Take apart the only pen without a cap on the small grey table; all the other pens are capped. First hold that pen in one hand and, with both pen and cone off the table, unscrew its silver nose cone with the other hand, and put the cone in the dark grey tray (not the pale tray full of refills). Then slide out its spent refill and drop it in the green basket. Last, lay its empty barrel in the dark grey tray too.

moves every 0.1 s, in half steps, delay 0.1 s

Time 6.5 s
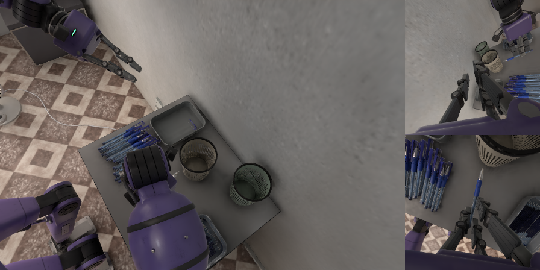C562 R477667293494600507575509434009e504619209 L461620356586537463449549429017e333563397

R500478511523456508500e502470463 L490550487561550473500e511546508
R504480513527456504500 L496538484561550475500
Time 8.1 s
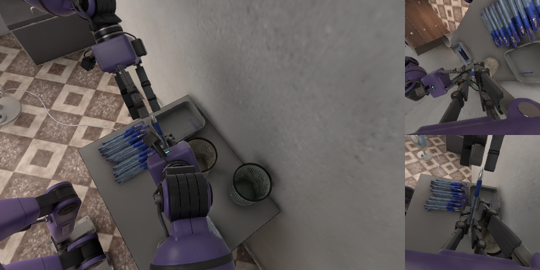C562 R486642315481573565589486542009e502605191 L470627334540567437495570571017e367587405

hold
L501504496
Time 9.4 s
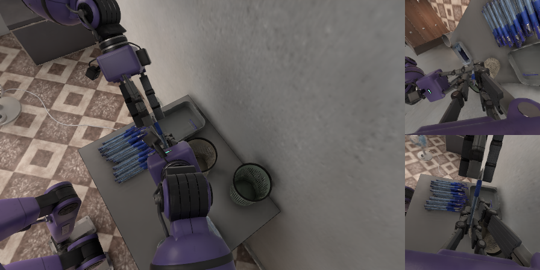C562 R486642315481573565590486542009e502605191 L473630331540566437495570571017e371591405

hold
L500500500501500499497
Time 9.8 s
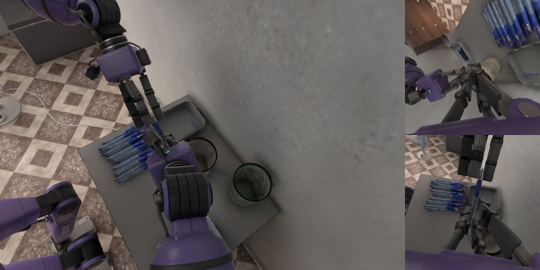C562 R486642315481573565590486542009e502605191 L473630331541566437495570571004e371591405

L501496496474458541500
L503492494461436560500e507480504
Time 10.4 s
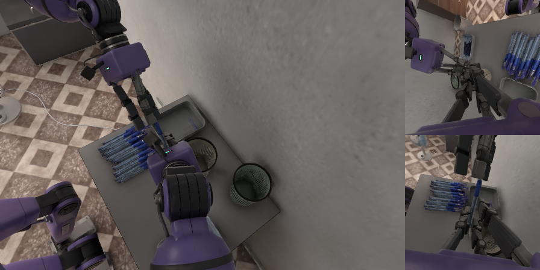C562 R486642315481573565590486542009e502606191 L474628329541567438429566524002e373586406

L511494503454428567500e509484503
L511496506455428568500
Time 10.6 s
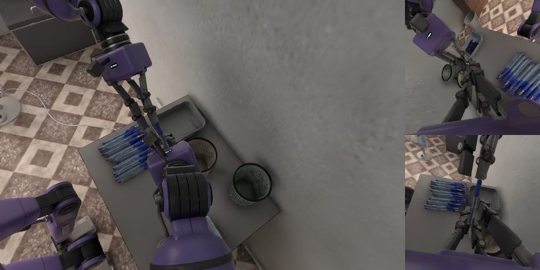C562 R486642315481573565590486542009e502606191 L475628329541567438412546492002e374584406

L511498506455426568500
L510500507455426568500
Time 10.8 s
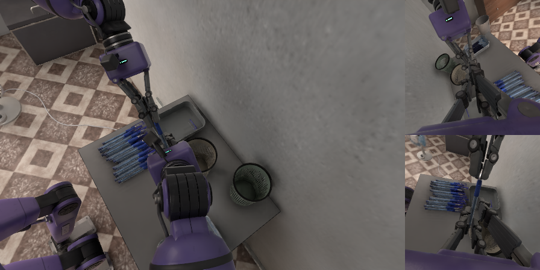C562 R486642315481573565590486542009e502606191 L476627330540567437410518462002e376583406

L509500508457428567500
L507504510457428567500
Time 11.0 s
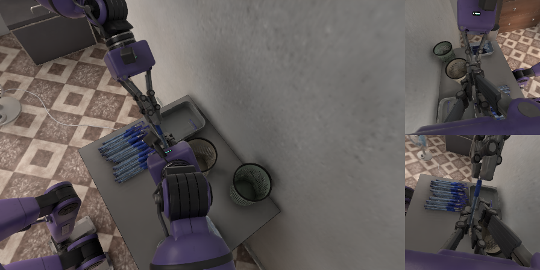C562 R486642315481573565590486542009e502606191 L477627330540566437423487437002e377582406

L506506511455426568500e504480501
L503506511455426568500
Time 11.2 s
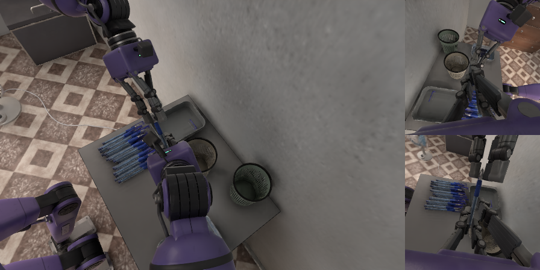C562 R486642315481573565590486542009e502605191 L478627331540567437449459424002e377581406

L500506511457428567500
L499508510457428567500
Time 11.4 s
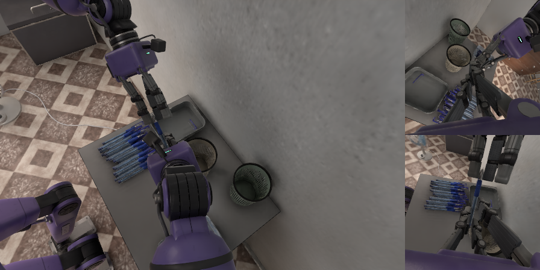C562 R486642315481573565590486542009e503606191 L479628333541566437485437424002e377578407

L497510509455428568500
L493508507455426568500
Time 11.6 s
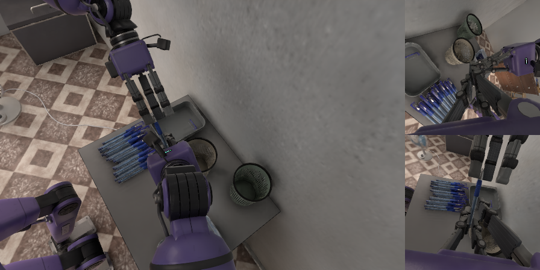C562 R486642315481573565590486542009e503606191 L479629334541566437522426436002e377577407

L492508506457426570500
L492506503457428570500e499474501
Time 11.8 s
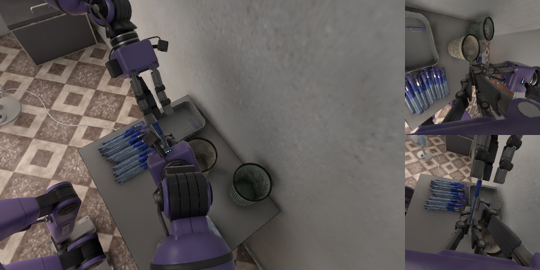C562 R486642315481573565589486542009e503606191 L478630334541566437564430468002e376574407

R501500499500500500500 L490506502455428568500e500472500
L487504499457428567500
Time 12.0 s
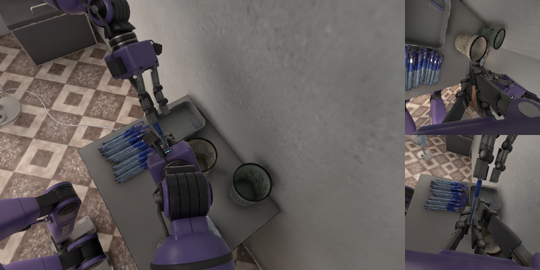C562 R486642315481573565590486542009e503606191 L477631335541566437581442491002e376573407

R499500499 L486504497455428568500
L487500496455428568500
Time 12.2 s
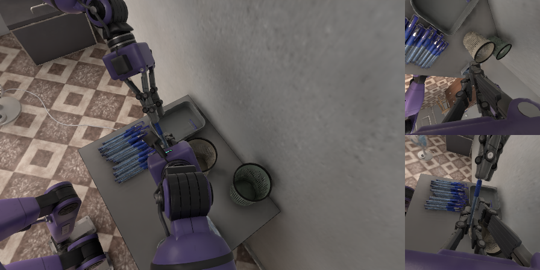C562 R486642315480573565589486543009e503606191 L476632334541566437591465523002e376570407

L490500496455428568500
L491498494458432565500
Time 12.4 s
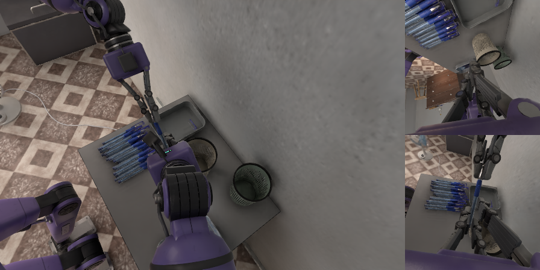C562 R486642315481573565589486543009e503605191 L474632334541566437586495551002e375568407

L493498493464442557500
L496496496474458541500
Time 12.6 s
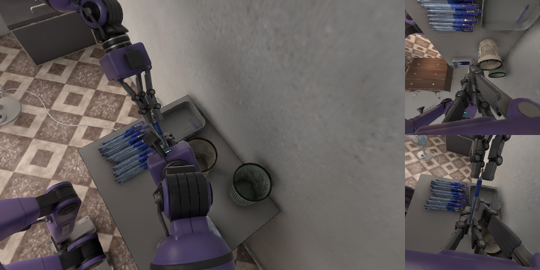C562 R486642315481573565589486542009e503606191 L473632333541566437567524570002e375566407

L499498499486478520500
hold
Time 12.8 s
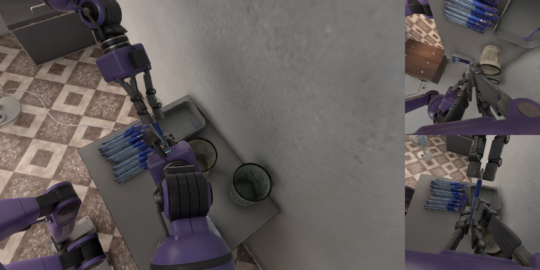C562 R486642315481573565590486542009e503606191 L473631333541567437549542576002e376565407

hold
L499500501501502499511
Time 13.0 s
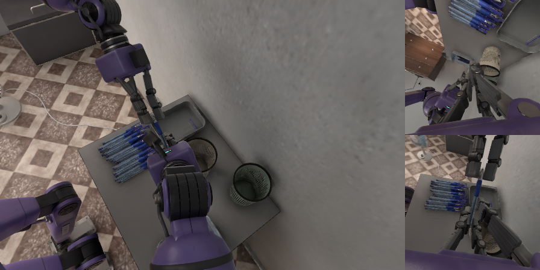C562 R486642315481573565590486542009e503606191 L473631332541566437546545577002e376565407

hold
hold
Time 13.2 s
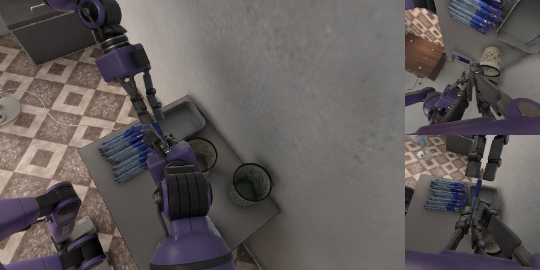C562 R486642315481573565590486542009e503606191 L473631332541566437546544577002e376565407

hold
hold
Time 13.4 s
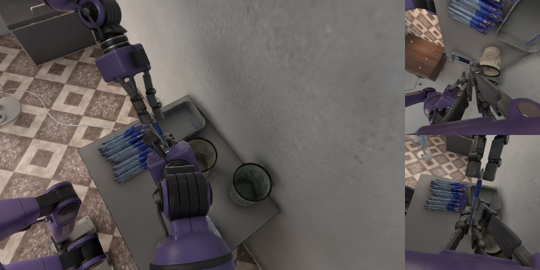C562 R486642315481573565590486542009e503606191 L473631332541566437547544577002e376565407

hold
L500500500501502499500
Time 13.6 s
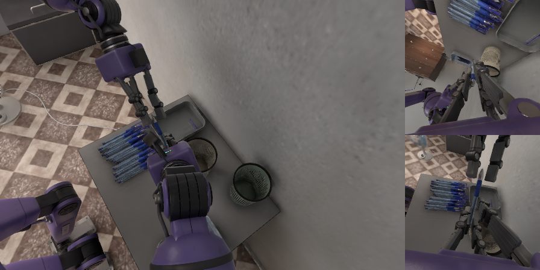C562 R486642315481573565589486542009e503605191 L473631333541566437547544577017e375565407

L503500503517528474500
L507502507535556447500
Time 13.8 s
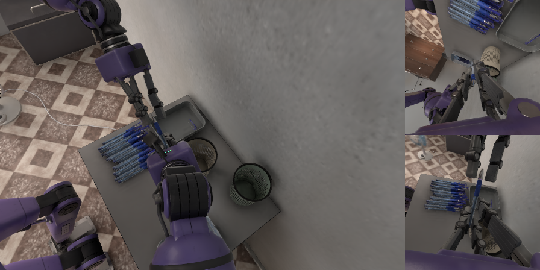C562 R486642315481573565589486542009e503605191 L473631333541566437547543577017e375565407

L509502508543570436500
L510502507545572432500e503516500
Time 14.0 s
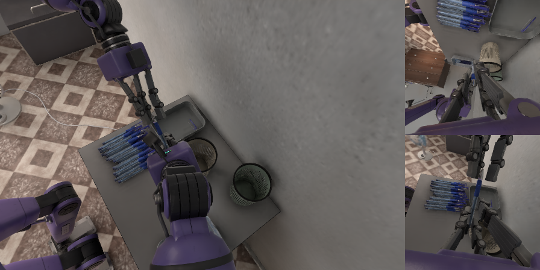C562 R486642315481573565589486542009e503605191 L473631333541566437569523569017e375567407

L513500504545572432500
L511498503545572432500
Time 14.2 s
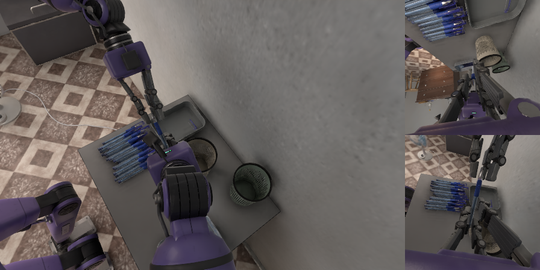C562 R486642315481573565589486542009e502605191 L475632334541567437587492548017e375568407

L511494503545572432500
L510494501545572432500
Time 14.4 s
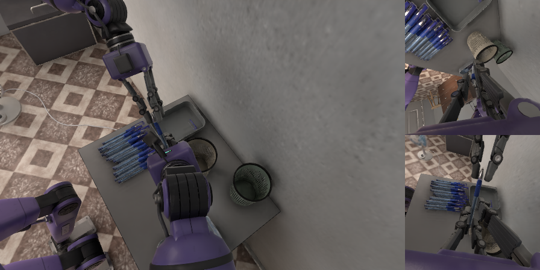C562 R486642315481573565589486542009e502605191 L476631335541567437591463520017e376571407

L510492498545574432500
L510492496545574432500
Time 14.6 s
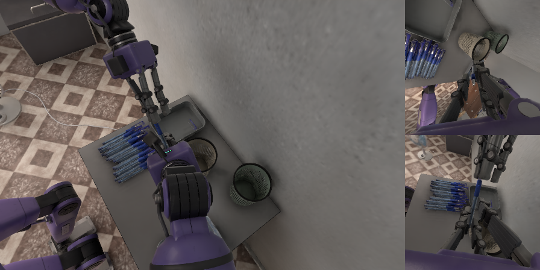C562 R486642315481573565589486542009e502605191 L477631335541567437579440488017e376573407

L508490494545572432500e506510500
L504492493545572432500
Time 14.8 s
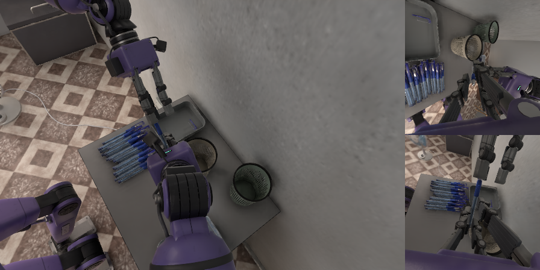C562 R486642315481573565589486542009e502605191 L478630334540567437553427457017e377576407

L500490492545572432500
L498492490545572432500
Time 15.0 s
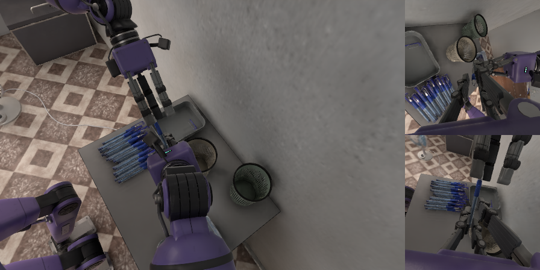C562 R486642315481573565589486542009e502605191 L479629334540567437519427434017e377576407

L497494492545572432500
L496494490545572432500
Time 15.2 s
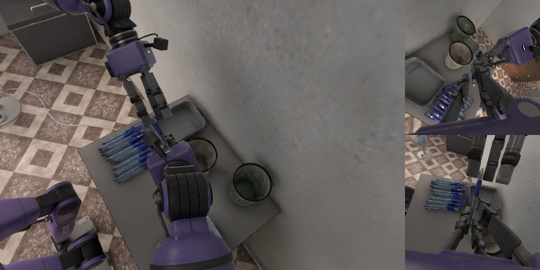C562 R486642315481573565589486542009e502605191 L478628333541567438481439423017e377578407

L493496490545572432500
L491498492545574432500e496510499
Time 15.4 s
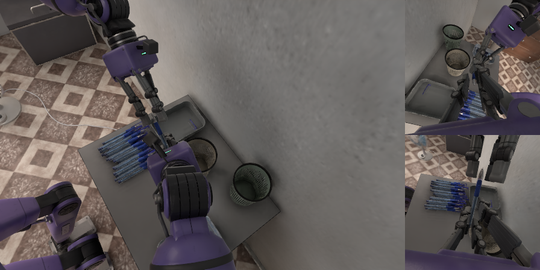C562 R486642315481573565589486542009e502605191 L478627331541567438439469427017e376581406

L491498492543574433500
L490500493543572433500
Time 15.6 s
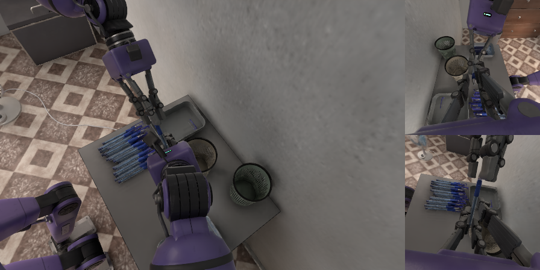C562 R486642315481573565589486542009e502605191 L477627331541567438421491439017e376582406

L487504496545572432500
L487506499545572432500
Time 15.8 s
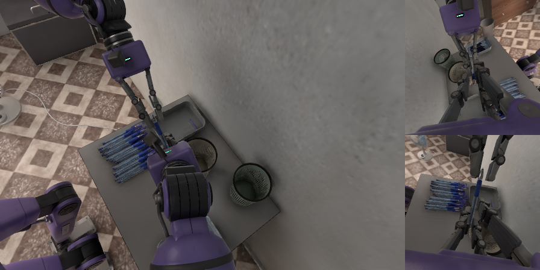C562 R486642315481573565589486542009e502605191 L476627330541566437409521464017e375583406

L490506499545572432500e491510497
L492508500545574432500
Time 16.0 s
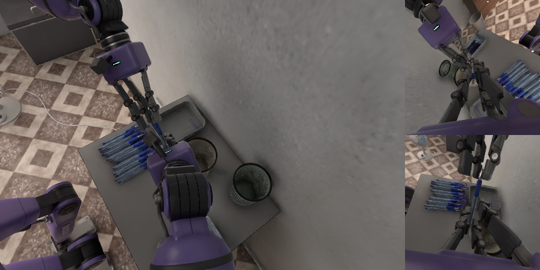C562 R486642315481573565589486542009e503605191 L474627330541566437413549495017e374585406

L493510504546574433500
L493510507543572433500
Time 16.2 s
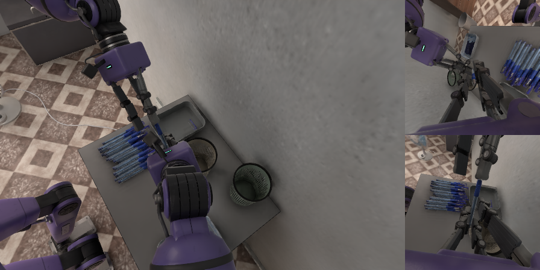C562 R486642315481573565589486542009e502605191 L473628330541566437431568527017e373586406

L494508506539564440500
L497506506533552449500
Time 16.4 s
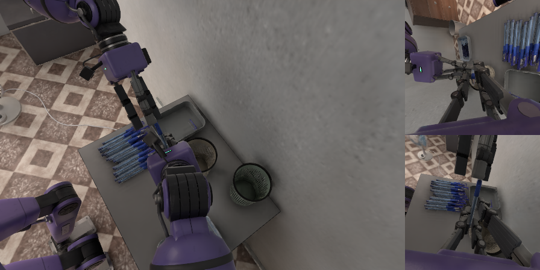C562 R486642315481573565589486542009e502605191 L472630331540566437469575559017e371590405

L500504503521532470500
L500502500507512490500
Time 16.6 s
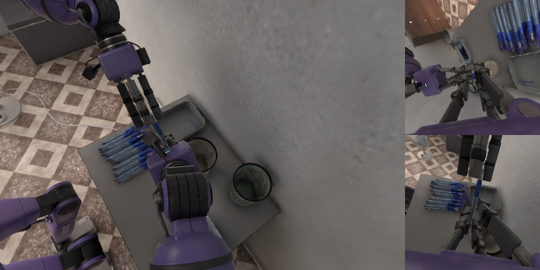C562 R486642315481573565589486542009e502605191 L472630331541566437488572569017e370591405

hold
hold
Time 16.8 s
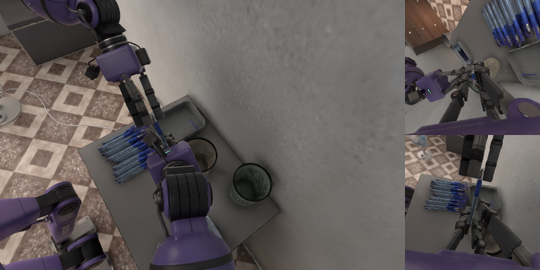C562 R486642315481573565589486542009e503605191 L472630331541567437496570571017e371591405

L500500500500500500489
hold
hold
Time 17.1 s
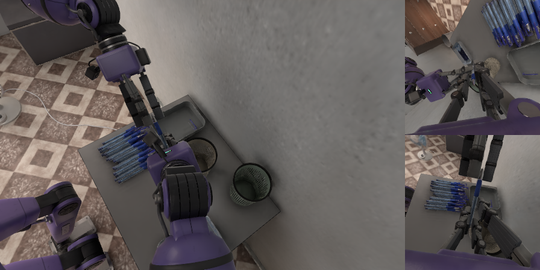C562 R486642315481573565589486542009e503605191 L472630331541566437496570571017e371591405

hold
hold
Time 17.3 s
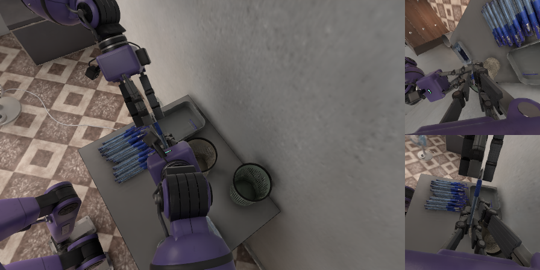C562 R486642315481573565589486542009e503605191 L472630331541566437496570571007e371591405

hold
L500500500499496504500
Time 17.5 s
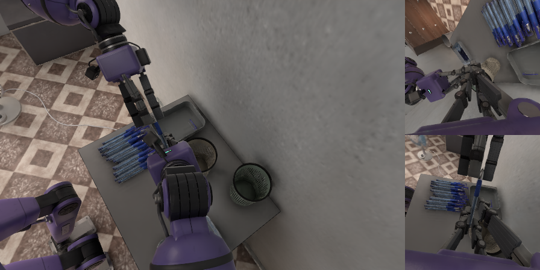C562 R486642315481573565590486542009e503605191 L472630331541566437496570571005e371591405

L501496499483472526500e503484503
L501492496465444553500
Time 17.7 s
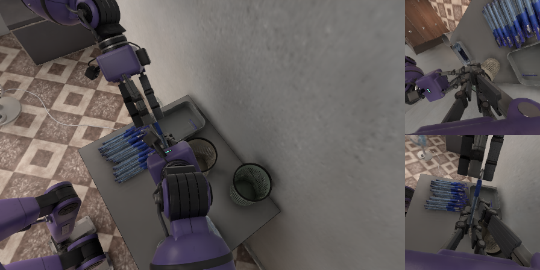C562 R486642315481573565590486542009e503605191 L472630331540567437490571570004e371591405

L504490496457430567500
L507490496455426568500
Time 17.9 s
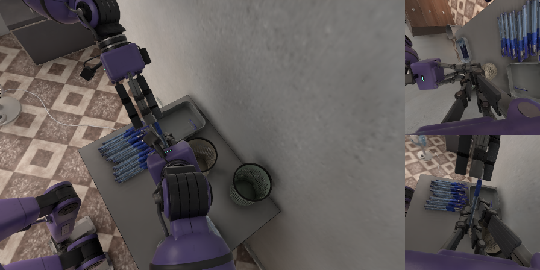C562 R486642315481573565590486542009e502605191 L473629330540567437458574552004e371589405

L508490497455426568500
L510492498455426568500
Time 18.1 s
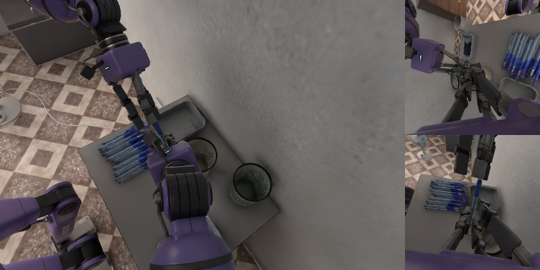C562 R486642315481573565590486542009e502605191 L474628330541567438429566524004e373587406

L511494503454426567500e507480504
L511494506454426567500e509480503
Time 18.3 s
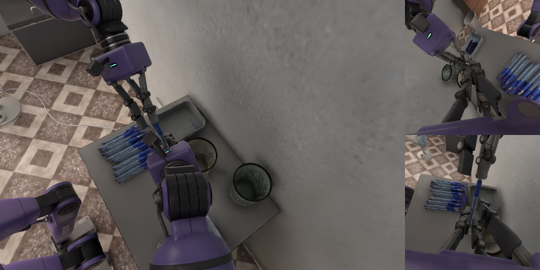C562 R486642315481573565590486542009e502605191 L475627329540567438412546492004e374586406

L511496506455428568500e507482504
L510498507455428568500
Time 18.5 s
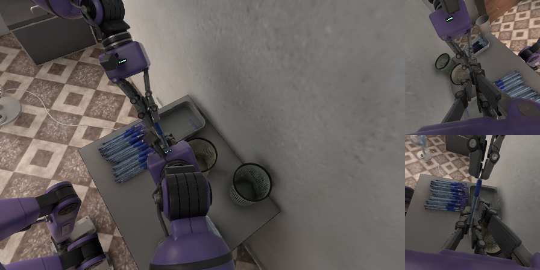C562 R486642315481573565590486542009e503606191 L476627330541567437410518461004e375584406

L510500510457426567500
L509502511457426567500
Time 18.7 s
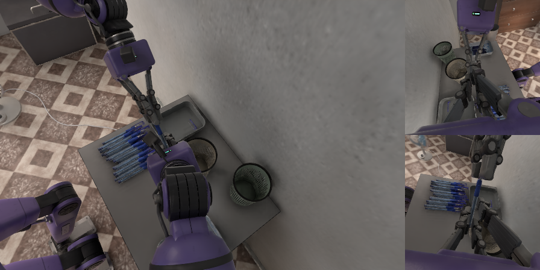C562 R486642315481573565590486542009e503606191 L477627331540567437423487437004e376582406

L506504511455426568500
L506506511455428568500e500482503
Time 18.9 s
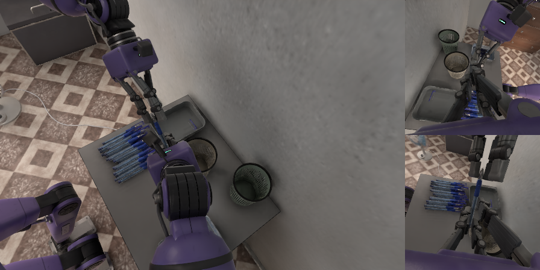C562 R486642315481573565590486542009e503606191 L478627332541566437450459424004e377581407

L503506511457428567500e501478501
L500508511457426567500e500482500
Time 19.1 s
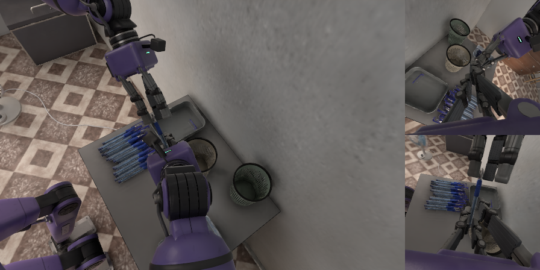C562 R486642315481574565590486542009e503606191 L479628333540566437485437424004e377579407

L496508510455426568500e496480501
L494508509455428568500
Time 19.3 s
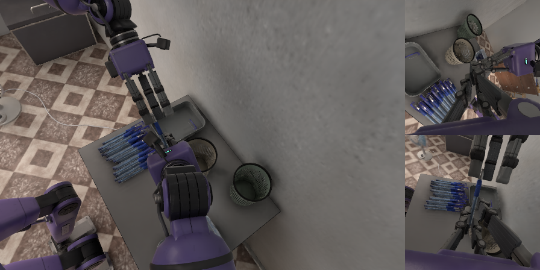C562 R486642315481574565590486542009e503605191 L478629334541566437522426437004e377577407

L493508507458428568500
L492506506458428568500
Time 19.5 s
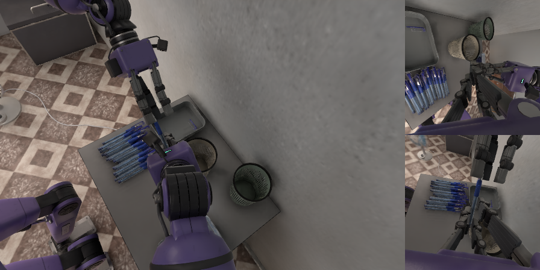C562 R486642315481573565590486542009e503606191 L478630334541566437556427460004e377575407

L489506503455428568500
L489506500455428568500
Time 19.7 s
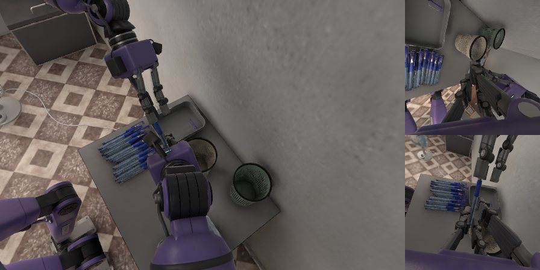C562 R486642315481573565590486542009e503606191 L477631335541566437580441490004e376573407

L489504500457428570500
L489502497457428570500
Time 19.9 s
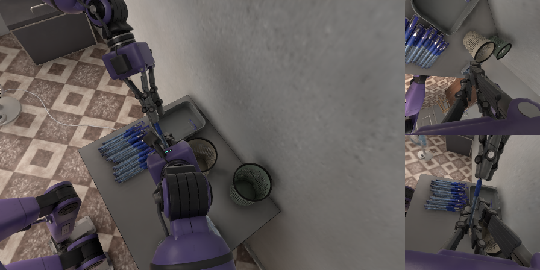C562 R486642315481573565589486542009e503606191 L476631335541566437591465522004e376572407

L489500494455428568500e497472500
L489498494457428567500
